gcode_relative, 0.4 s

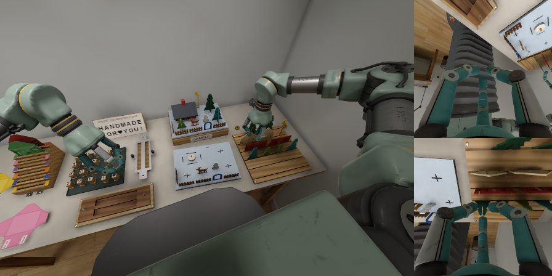R 437 -380 128, -10 2 -99, -59 -80 4, 25, tips 0 -21 147, 17 10 146, -18 10 146. L 398 158 244, -43 -36 -83, 86 -44 -25, 14, tips 0 15 147, 13 -7 146, -13 -7 147. Base. Head -20 52. Camera 97 -27 671, 58 -21 -79, -34 -94 0

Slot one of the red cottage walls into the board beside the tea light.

T1 G91 G1 X2.6 Y-16.3 Z-37.1 A-0.1 B0.3 C0.8 S24.3
T2 G91 G1 X0.1 Y-0.3 Z0.0
